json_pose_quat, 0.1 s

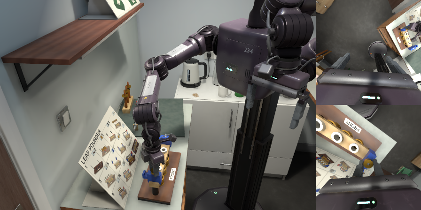R 554 -60 165, 0 0 -100, 20 98 0, 28. L 432 301 574, 0 0 -100, 0 -100 0, 110. Base. Camera 975 542 930, -52 -68 -52, -78 62 -4
{"right": {"position": [0.554, -0.060, 0.165], "rotation": [0.001, 0.101, 0.995, 0.000], "gripper": 0.028}, "left": {"position": [0.432, 0.301, 0.574], "rotation": [0.001, 1.000, 0.000, -0.001], "gripper": 0.110}, "base": [0.000, 0.000, 0.000]}

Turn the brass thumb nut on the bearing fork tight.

{"right": {"rotation": [0.001, 0.130, 0.992, 0.000], "gripper": 0.024}}
